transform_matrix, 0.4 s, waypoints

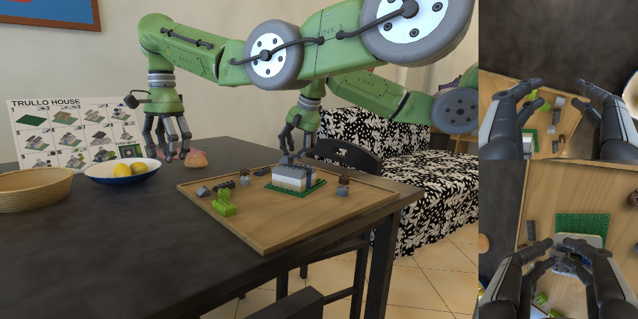R 445 -48 110, 37 -6 -93, -89 -31 -33, 14, tips 18 -15 147, 18 15 146, -18 13 147, -18 -13 147. L 480 332 152, 0 0 -100, 96 26 0, 45, tips 19 30 147, 18 -30 147, -18 -31 147, -18 30 147. Base. Camera -137 541 303, 80 -54 -26, -56 -83 -1
right matrix: 0.268 -0.891 0.367 0.445 -0.949 -0.311 -0.062 -0.048 0.169 -0.332 -0.928 0.110; gripper: 0.014; thumb: 0.018 -0.015 0.147; index: 0.018 0.015 0.146; middle: -0.018 0.013 0.147; ring: -0.018 -0.013 0.147
left matrix: -0.263 0.965 -0.003 0.480 0.965 0.263 0.003 0.332 0.003 -0.002 -1.000 0.152; gripper: 0.045; thumb: 0.019 0.030 0.147; index: 0.018 -0.030 0.147; middle: -0.018 -0.031 0.147; ring: -0.018 0.030 0.147
base: 0.000 0.000 0.000

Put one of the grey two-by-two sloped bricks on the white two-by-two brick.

right matrix: 0.270 -0.878 0.394 0.447 -0.936 -0.336 -0.106 -0.046 0.226 -0.340 -0.913 0.106; gripper: 0.013; thumb: 0.018 -0.014 0.147; index: 0.018 0.015 0.147; middle: -0.018 0.008 0.145; ring: -0.018 -0.008 0.145
left matrix: -0.263 0.965 -0.003 0.481 0.965 0.263 0.003 0.333 0.003 -0.002 -1.000 0.153; gripper: 0.044; ring: -0.018 0.031 0.147
